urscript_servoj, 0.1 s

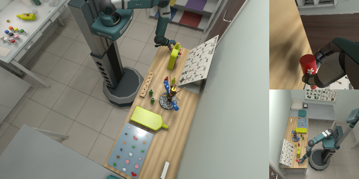R joints -35 87 97 -59 -57, 501 281 52, 67 -15 -73, 23 97 1, 27, tips 16 24 125, 21 66 126, 4 65 125. Torso joints 858. Base. Camera 578 -658 1163, -21 34 -91, 91 42 -6
servoj([-0.6054, 1.5232, 1.6989, -1.0358, -0.9991])
rq_move(183)
set_thumb([0.016, 0.024, 0.125])
set_index([0.021, 0.066, 0.126])
set_middle([0.004, 0.065, 0.125])
set_torso([0.858])
set_base([0.000, 0.000, 0.0000])

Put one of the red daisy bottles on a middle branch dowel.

servoj([-0.5590, 1.3715, 1.7686, -0.9262, -0.9158])
rq_move(221)
set_thumb([0.016, 0.034, 0.123])
set_index([0.021, 0.060, 0.124])
set_middle([0.005, 0.062, 0.124])
set_base([0.000, 0.000, 0.0007])
